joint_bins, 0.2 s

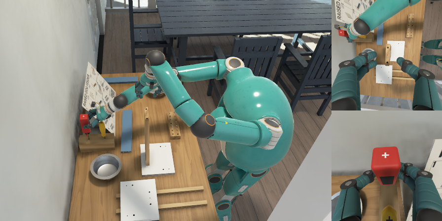R joints 98 22 -102 31 -109 30 -36, 825 -123 202, 81 1 -58, 1 -100 1, 35, tips 0 -26 144, 12 26 146, -12 26 146. L joints 118 40 -59 69 -72 99 -120, 505 -1 480, 10 -29 -95, -99 2 -11, 44, tips 0 31 145, 12 -30 147, -12 -30 147. Torso joints 473. Base. Camera 568 958 1283, -11 -72 -68, -99 12 4

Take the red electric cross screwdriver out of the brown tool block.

137 135 130 139 131 136 126 41 128 128 128 128 128 128 128 128 128 128 128 128 128 128 128 128 89 128 128 128 128 128 128 128 128 128 128 128 128 128
